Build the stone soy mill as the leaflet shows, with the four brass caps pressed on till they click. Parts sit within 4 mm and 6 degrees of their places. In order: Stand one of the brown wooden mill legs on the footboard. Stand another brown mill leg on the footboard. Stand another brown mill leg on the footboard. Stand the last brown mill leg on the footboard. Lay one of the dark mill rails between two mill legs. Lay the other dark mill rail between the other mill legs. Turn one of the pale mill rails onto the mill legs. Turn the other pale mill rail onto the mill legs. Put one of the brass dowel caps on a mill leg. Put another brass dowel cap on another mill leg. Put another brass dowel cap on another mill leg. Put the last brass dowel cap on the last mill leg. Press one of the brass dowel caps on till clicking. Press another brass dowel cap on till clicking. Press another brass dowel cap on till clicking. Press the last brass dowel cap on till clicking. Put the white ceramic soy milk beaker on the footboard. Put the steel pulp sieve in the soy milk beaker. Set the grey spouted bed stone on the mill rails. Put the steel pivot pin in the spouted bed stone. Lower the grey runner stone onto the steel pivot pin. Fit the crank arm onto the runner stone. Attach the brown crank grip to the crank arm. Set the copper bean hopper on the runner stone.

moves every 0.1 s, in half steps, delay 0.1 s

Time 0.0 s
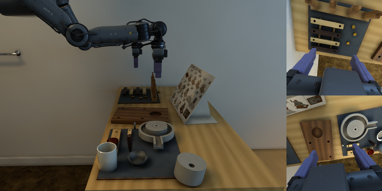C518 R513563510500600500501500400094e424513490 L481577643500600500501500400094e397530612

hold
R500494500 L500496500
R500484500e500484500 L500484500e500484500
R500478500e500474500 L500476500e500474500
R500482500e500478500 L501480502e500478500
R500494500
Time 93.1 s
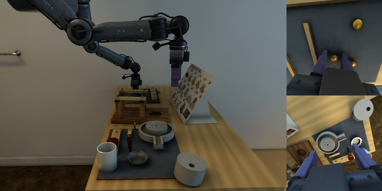C518 R528559458500600500476500403094e438508461 L480631632500600500476500403037e410532598

L500500500
hold
hold
hold
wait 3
L500476496
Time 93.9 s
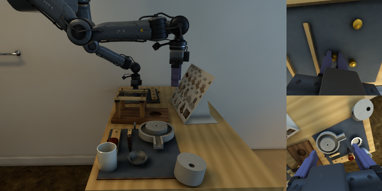C518 R528559458500600500476500403094e438508461 L480631632500600500476500403016e410532598

L499450487
L490442459
L485442431
L482446415
L481450410
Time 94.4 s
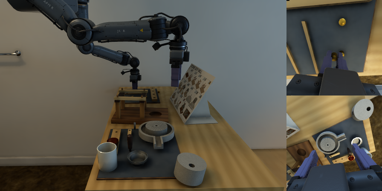C518 R528559458500600500476500403094e438508461 L479619624500600500476500403016e402533590

L481454410
L480456409
L480456409
L480458409
L480458409
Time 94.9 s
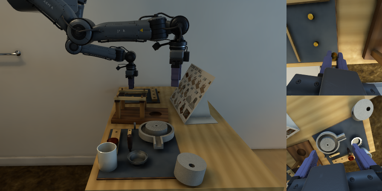C518 R528559458500600500476500403094e438508461 L474606599500600500476500403016e388532581

L483456409
L483456409
L481456410
L481458410
L481458410
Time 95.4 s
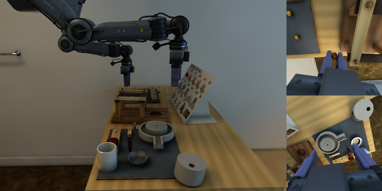C518 R528559458500600500476500403094e438508461 L468593571500600500476500403016e379529586

L483456409
L483456409
L484458411
L482462412
L481476410
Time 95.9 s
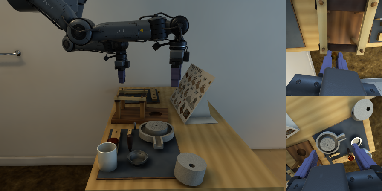C518 R528559458500600500476500403094e438508461 L463582548500600500476500403016e384530592

L483496416
L486526433
L492550453
L496556474
L498550489
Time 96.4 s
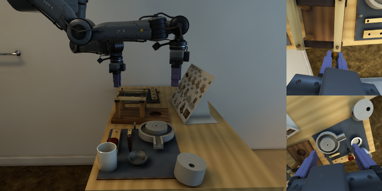C518 R528559458500600500476500403094e438508461 L459584528500600500476500403016e395532591

L499528498
L500508500
hold
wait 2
L500504500
L500508500
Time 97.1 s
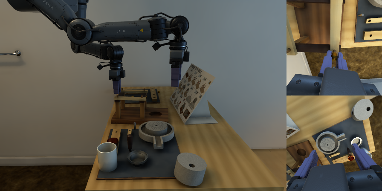C518 R528559458500600500476500403094e438508461 L459591527500600500476500403016e396533591

L502508499
L502508499
L502508499
L500510500
L500510500
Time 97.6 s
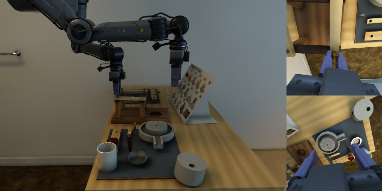C518 R528559458500600500476500403094e438508461 L459594527500600500476500403016e396533591

L500508500
L500508500
L500508500
hold
L500502500
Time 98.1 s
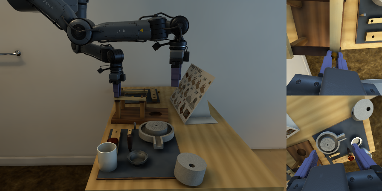C518 R528559458500600500476500403094e438508461 L459596527500600500476500403016e396533592

hold
hold
L500502500500500500512
hold
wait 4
L499486503
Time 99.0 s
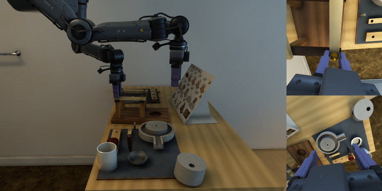C518 R528559458500600500476500403094e438508461 L459596527500600500476500403028e396533591

L500462504
L511456524500498500509
L527470558500496500500
L537490585500494500500
L540504593500492500500
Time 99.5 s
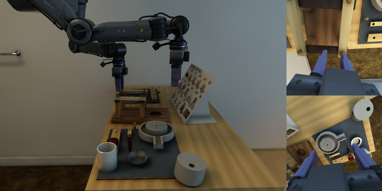C518 R528559458500600500476500403094e438508461 L463588536500600500478500403037e393532591

L540512593500492500500
L541514595502492499500
L543514594502492499500
L543516594502492499500
L542516592502492499500
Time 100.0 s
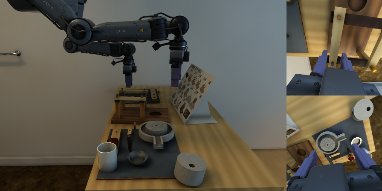C518 R528559458500600500476500403094e438508461 L474592562500600499485499401037e387531586

L543514594502492499500
L543514594500492500500
L543514594500494500500
L543514594502494499500
L541514595503492501500
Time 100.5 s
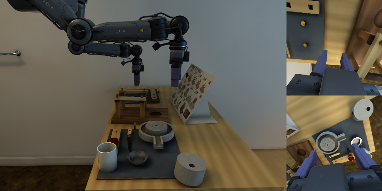C518 R528559458500600500476500403094e438508461 L487597591500600499493499400037e398533580

L540518593503492501500
L539522589502492499500
L534532580500494500500
L531546568500494500500
L524558553
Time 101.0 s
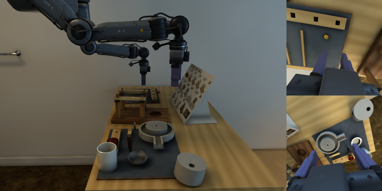C518 R528559458500600500476500403094e438508461 L496604612499600500499500400037e410534584

L515566538502496499500
L507566522
L504558510
L502538503
L500516500
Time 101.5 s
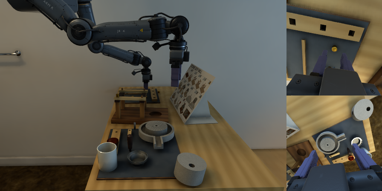C518 R528559458500600500476500403094e438508461 L499620620499600500501500400037e420532592

hold
hold
L502514499
L502530499
L500536500
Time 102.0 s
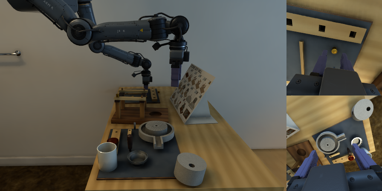C518 R528559458500600500476500403094e438508461 L499624620500600500501500400037e421532593

L500536500
L499530498
L500520500
L500510500
hold
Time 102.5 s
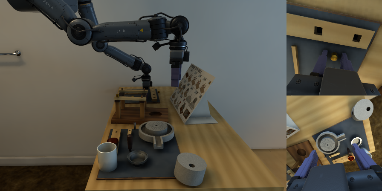C518 R528559458500600500476500403094e438508461 L499631620500600500501500400037e425531595

L500500500
L500500500500500500463
hold
hold
hold
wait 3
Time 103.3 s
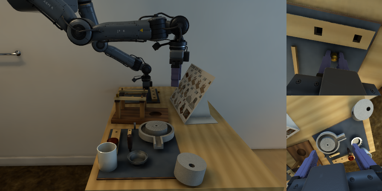C518 R528559458500600500476500403094e438508461 L499631620500600500501500400017e426531595

hold
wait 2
L501474494
L506450484
L518446458
L532448430
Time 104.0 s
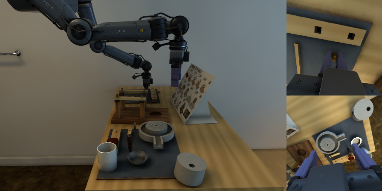C518 R528559458500600500476500403094e438508461 L500624617500600500502500400016e423531593

L537454413
L538462410
L537466408
L533464406
L524464404
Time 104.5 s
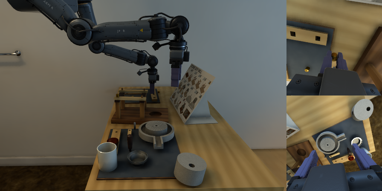C518 R528559458500600500476500403094e438508461 L511613593500600501502501400016e424532586

L515466403
L507464403
L499464401
L488464403
L478464405
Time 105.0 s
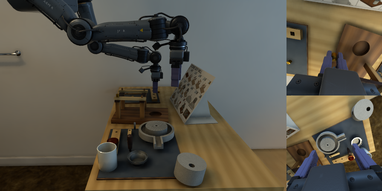C518 R528559458500600500476500403094e438508461 L513603566500600501501501400016e425532579

L468464409
L464464409
L456466412
L451470415
L451474419
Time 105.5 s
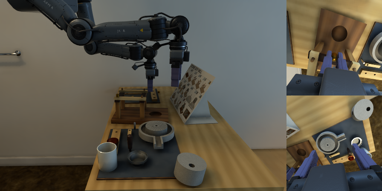C518 R528559458500600500476500403094e438508461 L503593540500600501502501400016e421532576

L455480425
L463496441
L474512459
L487512480
hold
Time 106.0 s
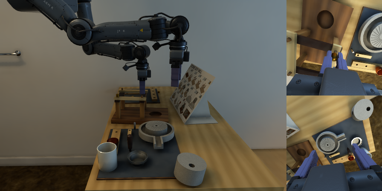C518 R528559458500600500476500403094e438508461 L493591524500600501501501400016e419533574

L500500500
hold
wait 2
L500502500
L500506500
L500508500
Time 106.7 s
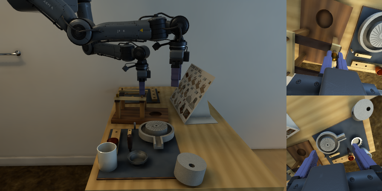C518 R528559458500600500476500403094e438508461 L493592524500600500501500400016e418533574

L500508500
L500508500
L500510500
L500510500
L500508500
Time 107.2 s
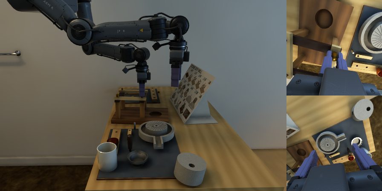C518 R528559458500600500476500403094e438508461 L493594524500600500501500400016e418533574

L500508500
L500510500
hold
L502502499
L500502500
hold
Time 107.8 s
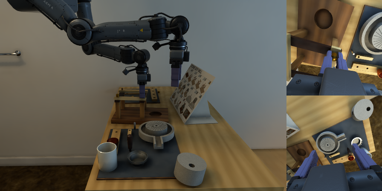C518 R528559458500600500476500403094e438508461 L493596524500600500501500400016e418532573

hold
L500502500500500500512
hold
hold
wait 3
L500486500
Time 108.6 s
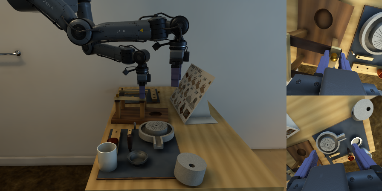C518 R528559458500600500476500403094e438508461 L493596524500600500501500400028e418533573

L500464500
L495456518500504500509
L485466547500514500500
L479484563500518500500
L479500556500516500500
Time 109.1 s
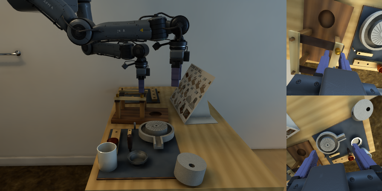C518 R528559458500600500476500403094e438508461 L491588530500600500495500400028e413533579

L487506536500510500500
L495504515
hold
hold
hold
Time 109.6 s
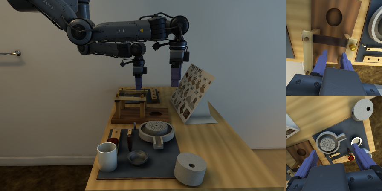C518 R528559458500600500476500403094e438508461 L489589537500600500489500401037e410534581

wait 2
B499503500
B496514500
B493528499
B490541499
B487550499
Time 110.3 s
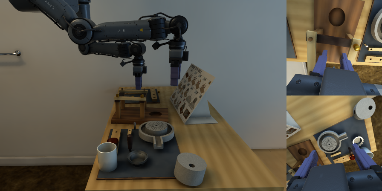C518 R528559463500600500476500403094e438508467 L488589542500600500489500401037e410534587

B485554499
B485554498
B487550498
B489543499
B492531499
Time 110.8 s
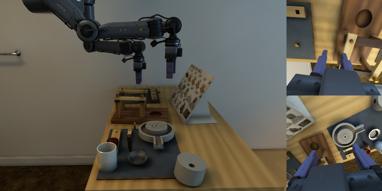C518 R527559493500600500476500403094e437508496 L488589572500600500488500401037e410534617

B496517500
hold
hold
hold
hold
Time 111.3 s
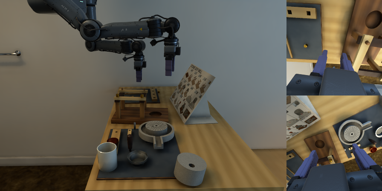C518 R527559502500600500475500403094e437508505 L488589581500600500488500401037e410534626

hold
hold
hold
L495514518500504500500
L487530536500510500500
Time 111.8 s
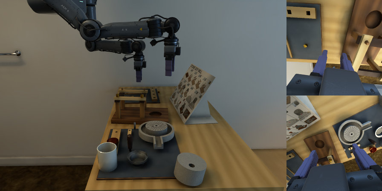C518 R527559502500600500476500403094e437508505 L488589581500600500488500401037e410534626

L480546555500516500500
L479554563500518500500
L476558570500520500500
L477558572500520500500
L475558573500520500500
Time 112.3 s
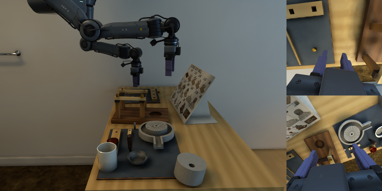C518 R527559502500600500476500403094e437508505 L482603598500600500472500404037e400533629

L476558570500520500500
L476558570500520500500
L478554566500518500500
L482542554500514500500
L489530538500510500500
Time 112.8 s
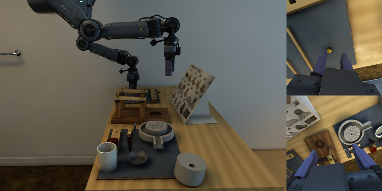C518 R527559502500600500476500403094e437508505 L475619618499600499454499411037e392532632

L494516520500506500500
hold
hold
hold
hold
L502516499
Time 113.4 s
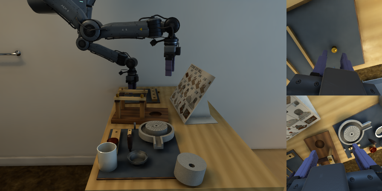C518 R527559502500600500476500403094e437508505 L474621620499600499451499413037e392532633

L502530499
L502536499
L502534499
L500528500
L500520500501500497500
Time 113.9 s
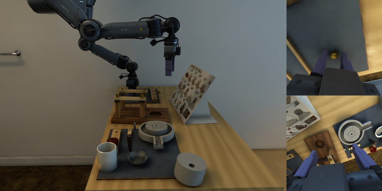C518 R527559502500600500476500403094e437508505 L475630620499600500451499413037e396533633

L500512500
L499504498500500500500
hold
L500500500500500500463
hold
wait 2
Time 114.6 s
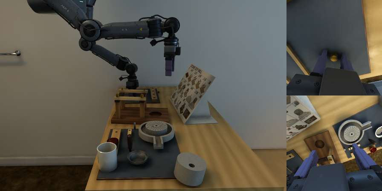C518 R527559502500600500476500403094e437508505 L475632620500600500451500413037e397533634

hold
hold
hold
hold
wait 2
L501474497
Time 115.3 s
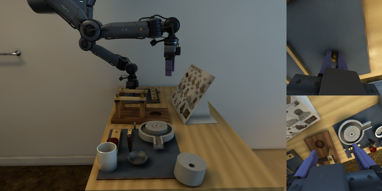C518 R527559502500600500476500403094e437508505 L475632620500600500451500413016e397533634

L498450489
L493438467
L486436440
L484438422
L482446419
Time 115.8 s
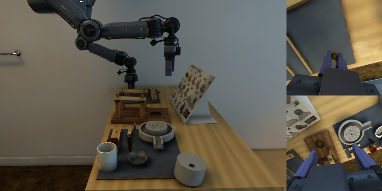C518 R527559502500600500475500403094e437508505 L472616608500600500451500413016e390532633

L483448416
L483450416
L483450416
L483448416
L483448416
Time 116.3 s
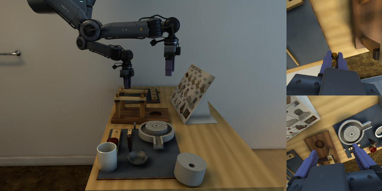C518 R527559502500600500476500403094e437508505 L468603587500600500451500413016e392532635

L483450416
L483452416
L483460421
L487482438
L490504459
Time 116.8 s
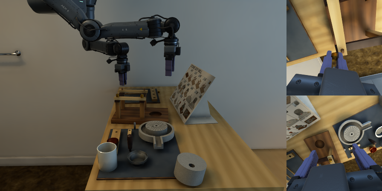C518 R527559502500600500476500403094e437508505 L463590565501600500451500413016e402533633

L496508479
hold
hold
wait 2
L500502500
L499506498499500498500
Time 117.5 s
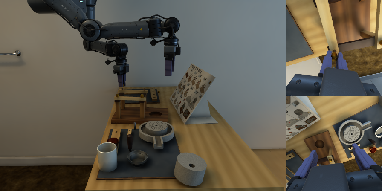C518 R527559502500600500476500403094e437508505 L462591561500600500451500413016e404534630

L497508499
L498510501499500498500
L500510500
L500510500
L500508500
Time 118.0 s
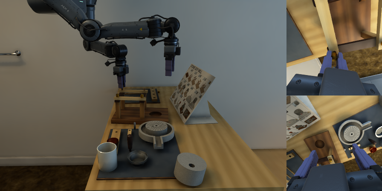C518 R527559502500600500476500403094e437508505 L462594561501600499451500413016e404534631

L500508500
L500510500
L500510500
L500506500
hold
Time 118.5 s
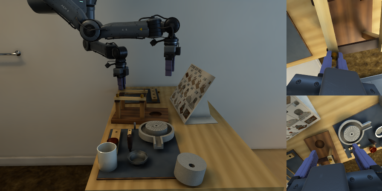C518 R527559502500600500476500403094e437508505 L462596561501600499451500413016e404534631

L500502500
hold
hold
L500502500500500500512
hold
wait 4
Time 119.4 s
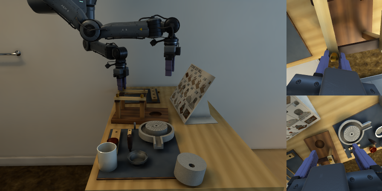C518 R527559502500600500476500403094e437508505 L462597561501600499451500413028e404534630

L500486500
L501462502
L514456522500496500509
L537472555500490500500
L552494578500488500500
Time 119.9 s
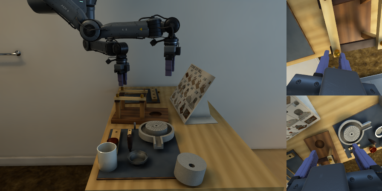C518 R527559502500600500475500403094e437508505 L465590564502600499453500412028e403534632

L558510584500488500500
L557518582501488502500
L557520582501488502500
L557522582502486499500
L558522584502486499500
